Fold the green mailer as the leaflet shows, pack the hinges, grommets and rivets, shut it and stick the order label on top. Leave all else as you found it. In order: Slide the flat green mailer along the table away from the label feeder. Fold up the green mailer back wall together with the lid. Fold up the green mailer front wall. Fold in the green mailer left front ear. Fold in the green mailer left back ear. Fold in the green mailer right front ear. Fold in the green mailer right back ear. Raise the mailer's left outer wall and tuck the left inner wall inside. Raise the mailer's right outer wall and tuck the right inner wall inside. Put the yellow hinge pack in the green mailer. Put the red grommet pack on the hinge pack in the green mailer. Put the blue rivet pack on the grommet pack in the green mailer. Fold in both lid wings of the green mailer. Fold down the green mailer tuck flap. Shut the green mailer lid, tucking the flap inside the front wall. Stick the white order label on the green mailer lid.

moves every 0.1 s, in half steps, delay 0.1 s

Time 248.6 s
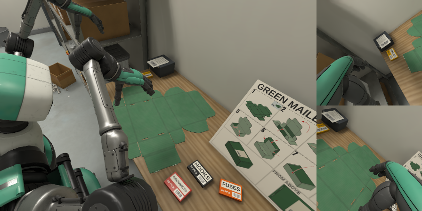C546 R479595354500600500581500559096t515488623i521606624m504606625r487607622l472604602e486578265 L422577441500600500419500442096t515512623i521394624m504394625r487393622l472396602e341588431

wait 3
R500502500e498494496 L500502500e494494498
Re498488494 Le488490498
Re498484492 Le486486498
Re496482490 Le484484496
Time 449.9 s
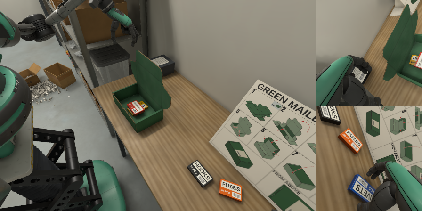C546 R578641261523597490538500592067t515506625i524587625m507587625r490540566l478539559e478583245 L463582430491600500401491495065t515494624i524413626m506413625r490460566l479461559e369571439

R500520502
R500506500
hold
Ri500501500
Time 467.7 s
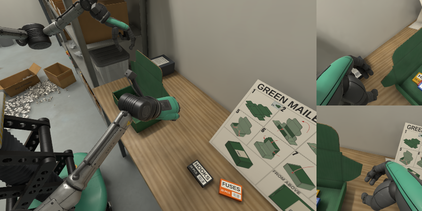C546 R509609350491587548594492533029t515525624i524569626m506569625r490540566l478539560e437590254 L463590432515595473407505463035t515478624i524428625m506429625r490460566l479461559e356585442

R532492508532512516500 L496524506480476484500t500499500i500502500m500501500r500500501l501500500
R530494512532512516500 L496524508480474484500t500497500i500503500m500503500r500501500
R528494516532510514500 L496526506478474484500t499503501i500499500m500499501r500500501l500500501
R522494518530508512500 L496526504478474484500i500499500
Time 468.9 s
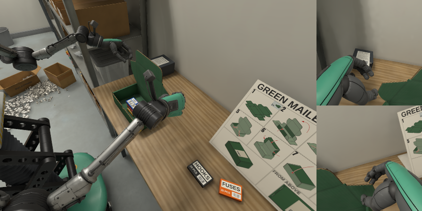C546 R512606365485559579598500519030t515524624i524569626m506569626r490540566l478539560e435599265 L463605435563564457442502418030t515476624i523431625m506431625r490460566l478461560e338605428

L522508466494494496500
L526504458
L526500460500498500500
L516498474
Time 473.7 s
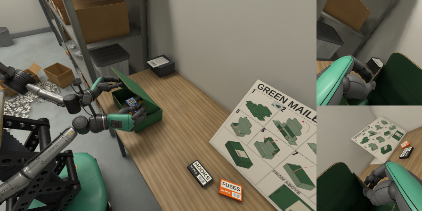C546 R485619361557520580582490444000t517541623i523557627m505554626r490542556l478541551e385618271 L457620401594520526525509404001t518458623i521440626m506443627r490458556l478458550e343617400

R494516510
hold
hold
R500508510t501514494i499489496m500492496 L506506496
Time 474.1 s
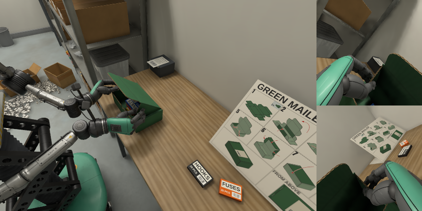C546 R484622361557517580582490444000t517541623i523557627m505554625r490542556l478541551e384617270 L456622401595517526525510404001t518458623i521440626m506443627r490458556l478458550e342617400

R502508506t501500500i500499500m500499500 L504506498
R502506504t500499500i500501500m500501500 L502506500
R504506502t499499500i499501500m500502500 L502504502
R502504496t499498500i499501500m500503500 L500502504t501473486i499519492r500499499
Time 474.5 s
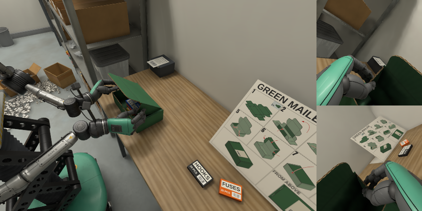C546 R484622361556518581583490445004t518539623i523561627m505556626r490542556l478541551e384617270 L456623401595518525524509403000t518458623i521442626m506444627r490458556l478458550e341617401

R498502492t499497500i499501499m500503500 L500502504
R484502482t499491500i500510499m500509499r500500503l500500502
R468500470t499485501i500513498m500515499r500499504l500499503
R456498460498496502500t499481501i500515497m501521498r500498508l501498506 L500504498
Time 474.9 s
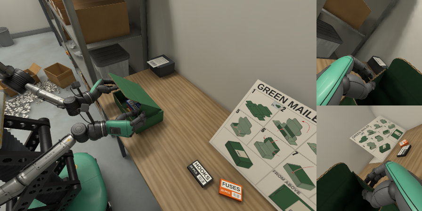C546 R482623358555519581583490446017t517533623i523567627m505563625r490542557l478541552e383617267 L456622402595518524523509403000t517458623i523444626m506445626r490457556l478458550e340617402

R458494458496494502500t499480501i501514499m501519500r500499506
R476488464490488504500t499485500i501511500m501513500l500500503e503470434 Lt502472485i498517493m499516491
R496480474482480508500m500505501r500500502l500500502
R510474482478474510500i500502500r500500502
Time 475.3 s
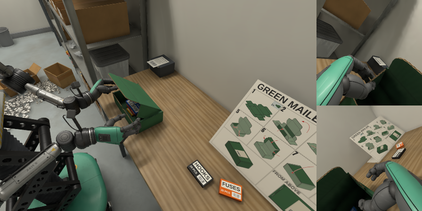C546 R475620349547527584588489454059t515511624i523584625m506584625r490541564l478540558e381609252 L455623402595519524522509403000t518458623i526444626m507445626r490457556l478458550e340617402

R516472488476472510500
R518472490474472510500l501500501
R518472490474472510500e623410431
R518472490474472512500e619394443
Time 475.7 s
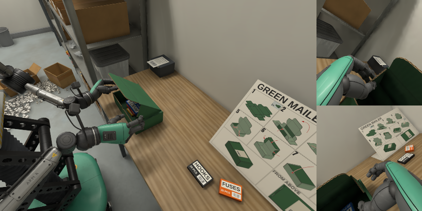C546 R477616347530543585595489472060t515509624i523584625m506584625r490540566l479539559e397600239 L456623402595519524522509403000t519458623i527444626m507446626r490457556l478458550e340617402

R520472490476472512500e608380457 Lt501471484i493517492m498515492
R518472492476472512500e598370471
R518474492474472510500 L500500500
R518474496474472510500
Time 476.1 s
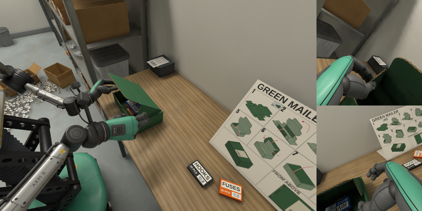C546 R480610345509560580600494494060t515509624i523584625m506584625r490541566l479539559e420576229 L456623402595519524522509403000t519458623i522444625m507445626r490457556l478458550e340617402

R520474496474472510500 Li499516494
R520472498472474510500
R516470506472474510500
R510468520472474508500
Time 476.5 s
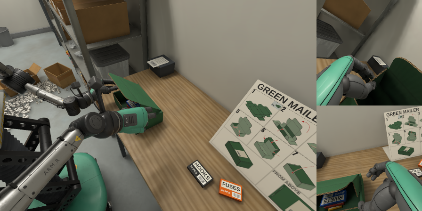C546 R484605344490574567599501513060t515509624i523584625m506584625r490541566l479539559e431557230 L456623402595519524522509403000t519458623i524444626m507446626r490457556l478458550e340617402

R506468532472474506500
R501466548472474504500
R499464562470474502500
R495462570468476502500 Lt502471484i496517492m498514492
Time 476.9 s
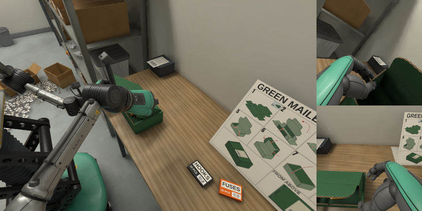C546 R484598353475586544594511533060t515509624i523584625m506584625r490541566l479539559e442574246 L456623402595519524522509403000t519458623i524444626m507446626r490457556l478458550e340617402

R491464576470476502500
R477474584472478504500
R465484592472480506500
R453494596474482508500
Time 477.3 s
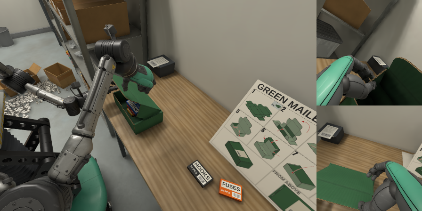C546 R480592369466592520587522545060t515509624i523584625m506584625r490541566l479539559e453577273 L456623402595519524522509403000t519458623i523445626m506446626r490457556l478458550e340617402

R445502597478484510500
R443508593482486510500
R447508587484486510500
R455508574486488510500
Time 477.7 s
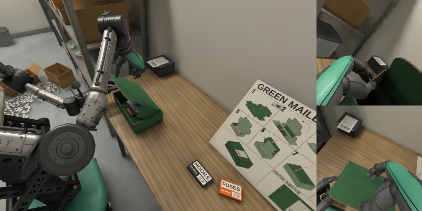C546 R469593386459591503580534549060t515509624i523584625m506584625r490541566l479539559e456576292 L456623402595519524522509403000t519458623i523445626m506446626r490457556l478458550e340617402

R465506558490492508500 Lt501470484m500513494
R482502532494496504500
R494500510
hold
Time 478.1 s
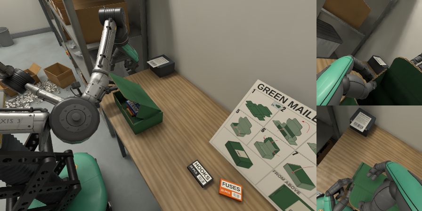C546 R463594396455589494575542551060t515509624i523584625m506584625r490541566l479539559e455573307 L456623402595519524522509403000t520458623i523445625m509446626r490457556l478458550e340617402

Lt501470483i497516493m496512494
hold
hold
R500512500500506500500
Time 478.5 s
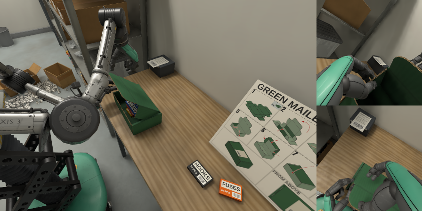C546 R463594396455589495576541551060t515509624i523584625m506584625r490541566l479539559e454573307 L456623402595519523522509403000t520458623i525445626m506446626r490457556l478458550e340617402

R498524500500512500500 Lt501471484i495517492
R490524496504510492500e500514478
R484516492510506484500
R480510486514504476500 Li493518492
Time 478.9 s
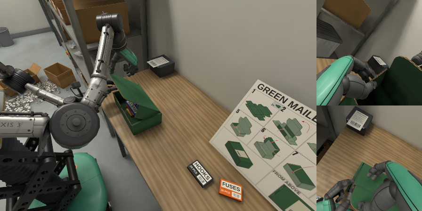C546 R462598396458591499580537547060t515509624i523584625m506584625r490541566l479539559e454575305 L456623402595519523522509403000t521459623i527445625m506447626r490457556l478458550e340617402

R476510484518502472500
R472512484518500468500 Li491518491
R472516484518498468500 Lt499469483i490519490m500509495
R476518488518498470500
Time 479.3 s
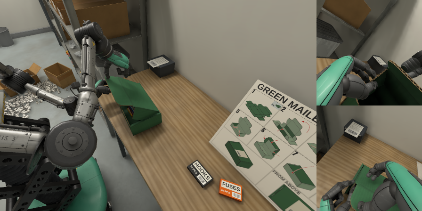C546 R457601393481597513586510549061t516509624i523584625m506584625r490541566l479539559e454580294 L455623402595519523522509403000t521460623i528447625m506448625r490457556l478458550e340617402

R480520490516500472500 Li491518491m499508496
R486520492514500476500t498501500 Li496515493m498507496
R490516492510500480500t497501500
R494512494
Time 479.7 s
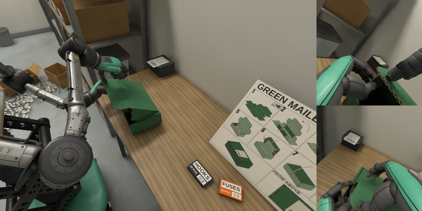C546 R455603392496597522586492550060t517510624i523584625m506584625r490541566l479539559e452583288 L456623402595519523522509403000t519460623i525447625m506448625r490457556l478458550e340617402

R498508498502500496500 Li494516492m500508496
Rt496500501
Li493517492
R502504500500500498500t495500500 Lt502468482i491518491m499506497
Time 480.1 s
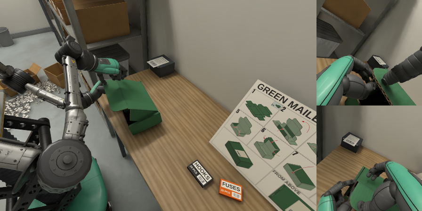C546 R454604392499597524586489549060t517509625i523584625m506584625r490541566l479539559e452584287 L456623402595519523522509403000t520460624i528447625m507448625r490457556l478458550e340617402

R500508498502504490500 Lt502467481i494516492
R498510496504508484500 Lt504467481i499512495
R496514496506512480500 Lt503468482i496515493
R498516496506512478500e494508500
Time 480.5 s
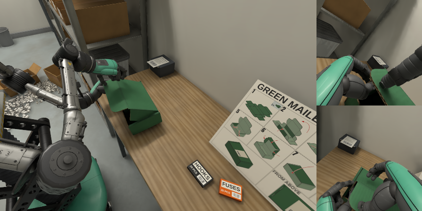C546 R454605391509596527587480544060t515509625i523584625m506584625r490541566l479539559e451586287 L456623402595519523522509403000t519459623i523446625m507447626r490457556l478458550e340617402

R502516496506508482500e496504498 Lt504467481i497515493
R510514496502506486500 Li499514494
R518516494
R524516492496502496500
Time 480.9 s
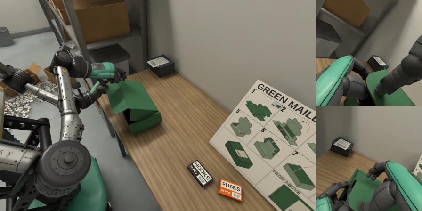C546 R456607391519594528587471540061t514509625i523584625m506584625r490541566l479539559e450586286 L456623402595519523522509403000t519459623i524446625m507447626r490457556l478458550e340617402

R528518492494502498500 Li496516493
R528518492494502500500 Lt503468482i495517492
R528516492494502502500
R528514494494502502500t498503500
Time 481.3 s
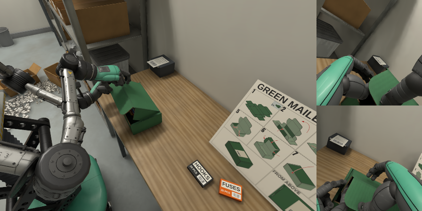C546 R460610389519595525587472540062t514507625i523584625m506584625r490541566l479539559e450586285 L456623402595519523522509403000t519459623i524446625m507447625r490457556l478458550e340617402

R520510496496502502500
Rt498504499
hold
Rt497504499
R504502500498498498500t497505500 Lt502475488i497512495m499505499
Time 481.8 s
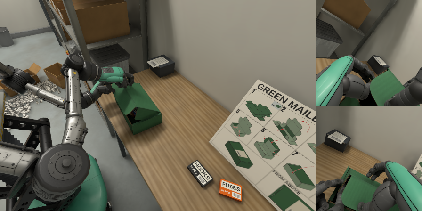C546 R462611389517596523588475540062t515507624i523584625m506584625r490541566l479539559e451586284 L456623402595519524522509403000t520459623i524446625m507447625r490457556l478458550e340617402

R502504498496496502500 Lt500491497i499504499m500502500
R500504498494492506500 L494498500t500501500i500499500m500499500
R500504498494490508500t498504500 L472498492t500501500i500499500e480498510
R500504498494492506500 L450498481500502500500t501501499i500498499m500497499e462500512
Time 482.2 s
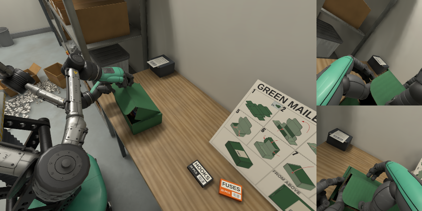C546 R462612388513597521587479544059t514510624i523584625m506584625r490541566l479539559e451585283 L455623402595519523522509403001t519462624i524445625m507447626r490457556l478458550e339617403

R500502498496496504500 L440500485500504504500t500501499i500497500m500497500e450498517
R500502498 L446498499500510508500t499504499i500494500m500492500r500501501l500501501
Rt498502501 L466496524498518512500t497511500i500489500m500488500r500501502l500501503
L482494544496524518500t497510501i500490500m500489500r500501505l501502506
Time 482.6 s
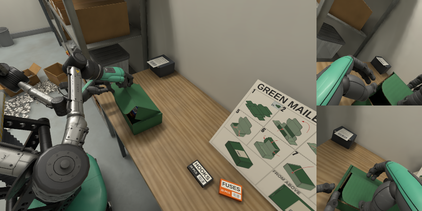C546 R461612388510598519587482547059t515511624i523584625m506584625r490541566l479539559e451584283 L444622400596522520518510402006t519464623i524442625m507443625r490457556l478459550e330616406

Rt499501501 L491490554496528522500t497508501r500501504l500500504
Rt499501500 L497490554496530522500m499497500r500501506l500501502
L513490548496530522500r500501505l500500502
L530490542498530522500r500501505e505454566
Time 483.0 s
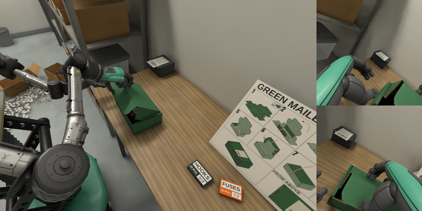C546 R461612388510598519587482547059t514510625i523584625m506584625r490541566l479539559e451584283 L442622409593536500497508400027t516474624i524432625m507432625r490459561l478460555e321609421

L550492537498528522500t499500500r500500502e527460558
L564496533496528524500r500500501l501500502e545464548
Rt499501499 L572496529496530524500e556466543
L572494529496530524500e560464541
